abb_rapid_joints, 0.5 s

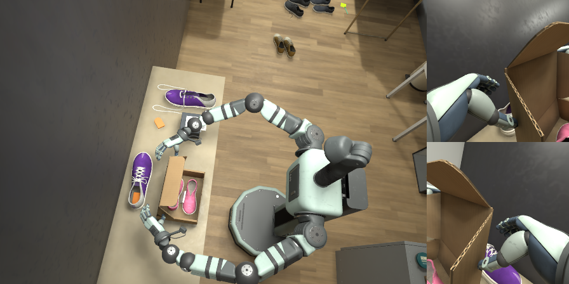R joints 105 25 41 64 -23 -13 -24, 701 -53 1116, 14 73 -67, 86 25 45, 71, tips 10 -3 104, 18 80 105, 3 81 105, -11 81 102. L joints 98 41 59 57 -13 -34 -39, 703 192 1121, 14 -73 -67, -86 24 -45, 71, tips 10 3 104, 18 -81 105, 3 -81 105, -11 -81 102. Torso joints 804. Base. Camera 539 381 2364, -3 -40 -91, -99 -13 9
T_ROB_R: MoveAbsJ [105.5,24.5,41.4,63.9,-23.4,-13.4,-24.3], vmax, fine, tool0;
T_ROB_R: g_MoveTo 70.9;
T_ROB_R: Set_thumb [10.5,-3.0,104.1];
T_ROB_R: Set_index [17.8,80.3,105.3];
T_ROB_R: Set_middle [3.0,80.8,105.0];
T_ROB_R: Set_ring [-10.9,81.2,102.1];
T_ROB_L: MoveAbsJ [98.3,40.6,58.9,56.7,-12.6,-34.0,-39.4], vmax, fine, tool0;
T_ROB_L: g_MoveTo 70.7;
T_ROB_L: Set_thumb [10.4,2.7,104.1];
T_ROB_L: Set_index [17.8,-80.7,105.1];
T_ROB_L: Set_middle [3.5,-80.6,105.1];
T_ROB_L: Set_ring [-10.9,-81.2,102.3];
Set_torso [803.8];
Set_base [0.0,0.0,0.0];

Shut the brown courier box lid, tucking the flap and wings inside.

T_ROB_R: MoveAbsJ [103.5,23.6,43.2,62.6,-24.0,-15.1,-21.6], vmax, fine, tool0;
T_ROB_R: g_MoveTo 69.6;
T_ROB_R: Set_thumb [15.5,-2.0,104.1];
T_ROB_R: Set_index [17.9,80.5,105.3];
T_ROB_R: Set_middle [3.0,81.0,105.0];
T_ROB_R: Set_ring [-10.9,81.4,102.0];
T_ROB_L: MoveAbsJ [96.6,39.6,60.5,56.0,-13.0,-35.8,-37.0], vmax, fine, tool0;
T_ROB_L: g_MoveTo 70.0;
T_ROB_L: Set_thumb [15.4,1.8,105.0];
T_ROB_L: Set_index [17.8,-80.8,105.1];
T_ROB_L: Set_middle [3.5,-80.8,105.1];
T_ROB_L: Set_ring [-11.0,-81.2,102.2];
